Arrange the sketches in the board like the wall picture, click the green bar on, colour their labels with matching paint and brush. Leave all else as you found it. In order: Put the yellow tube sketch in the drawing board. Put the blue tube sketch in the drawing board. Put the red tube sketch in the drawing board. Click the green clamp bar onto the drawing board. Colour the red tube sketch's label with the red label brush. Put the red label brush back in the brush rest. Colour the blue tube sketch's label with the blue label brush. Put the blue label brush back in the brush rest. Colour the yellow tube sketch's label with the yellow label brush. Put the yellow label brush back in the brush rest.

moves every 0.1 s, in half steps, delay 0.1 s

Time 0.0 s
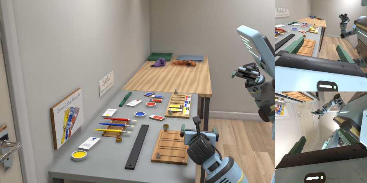C517 R645604633451507413586522453110e705670674 L560624521517507598598505483110e607667442

hold
R499500501
R493500504501500499500
R483502512503502497500
R473504519507502496500
R462506527510502493500e485474521
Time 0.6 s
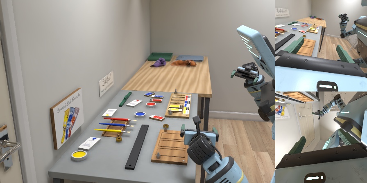C517 R643605634450509414586522453110e704669675 L560624521517507598598505483110e607667442

R454508536510506490500e479468524
R446512545513508487500e483462529
R440516553517510486500e486450531
R436522563520512483500e489444531
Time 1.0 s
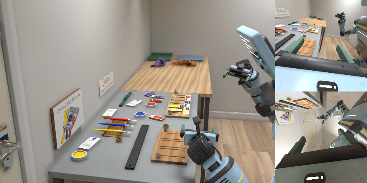C517 R633606642449519416586519452110e701662680 L560624521517507598598505483110e607667442

R436528575521516478500e492440531
R441532584524520476500
R451536597525522474500
R462540611525526471500e507432524
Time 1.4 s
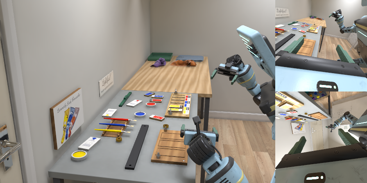C517 R620611658445539427583514445110e699649687 L560624521517507598598505483110e607667442

R476542622524528470500e516432521
R495540626522530471500e520436517
R513536630522532471500e524442512
R530532630519532471500e528446508
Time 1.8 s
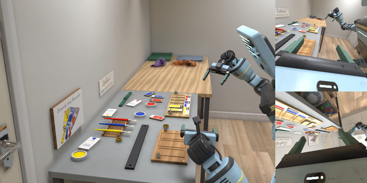C517 R615620683443562446573507432110e701635692 L560624521517507598598505483110e607667442

R546530625517530471500e530452504
R556526612514528474500e528458502
R561522598511528477500e531466500
R559518583510524481500e527476498
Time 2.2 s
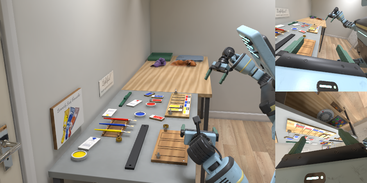C517 R624626709448579467557502418110e707625693 L560624521517507598598505483110e607667442

R552514564507518484500e518482498
R539510546504514487500e513486498
R527506529501510493500
R513502513
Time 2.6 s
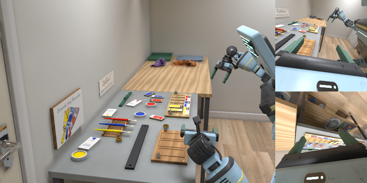C517 R635629724454586477544500410110e711620693 L560624521517507598598505483110e607667442

R503502503501500499500
hold
hold
hold
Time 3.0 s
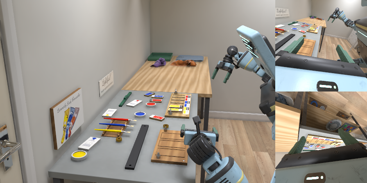C517 R636630726455587479542500409110e712620692 L560624521517507598598505483110e607667442

L501500501493498502500
L503500506483496506500
L504500510469494512500
L507498513458492518500
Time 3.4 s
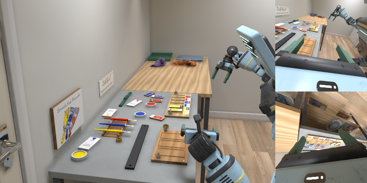C517 R636630726455587479542500409110e712620692 L560624521515513598599506484110e606665440

L507498515449492521500
L507498515444490521500
L506498511447488521500
L506498506454490519500e465430502
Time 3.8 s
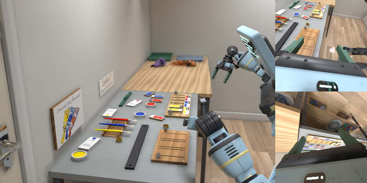C517 R636630726455587479542500409110e712620692 L562623525504549587598515486110e600645432

L506496506456490519500e452458529
L504496507456490519500
L504494507454490519500
L506494508451490522500
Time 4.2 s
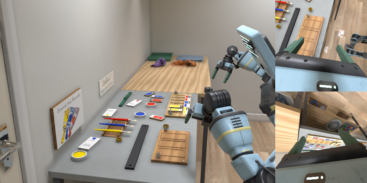C517 R636630726455587479542500409110e712619692 L563623526489575565596525487110e591632436

L506490508449490523500
L507490507451488522500e446440567
L507490504455490521500e463428553
L504492501468492516500e481438531
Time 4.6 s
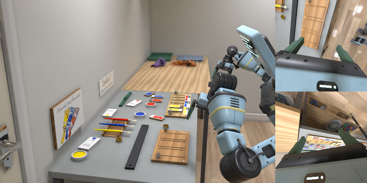C517 R636630726455587479542500409110e712619692 L564621528471590532592535484110e577622452

L503494500482496510500e495454514
L501498499492498503500
L500500500497500500500
hold
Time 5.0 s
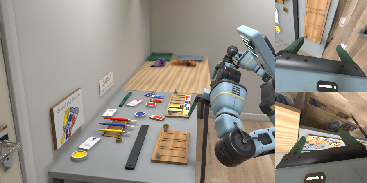C517 R636630726455587479542500409110e712619692 L565620528462591515590540482110e574612456

hold
B500500501
B502498506
B506495516
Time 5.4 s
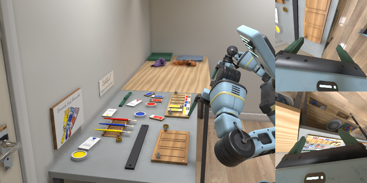C517 R636630725455587479543500410110e712619692 L565620528462591515590540481110e574612456

B511492527
B515490537
B518487546
B521485554
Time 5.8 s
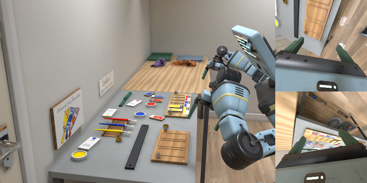C517 R616630725457587475551500414110e698619698 L564620521461591512591540490110e579612452

B524483562
B527482568
B529481573
B530480577
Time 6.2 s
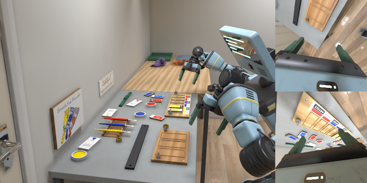C517 R575630717463587467566500425110e663619706 L563620508460591504591540507110e590612443

B531479579
B531479579
B531479578
B530480576
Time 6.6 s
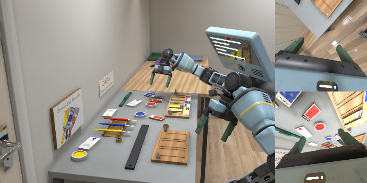C517 R527630697472587459582500443110e615619707 L566620491460591494587540529110e607612434

B528481571
B526482566
B524483560
B521485553
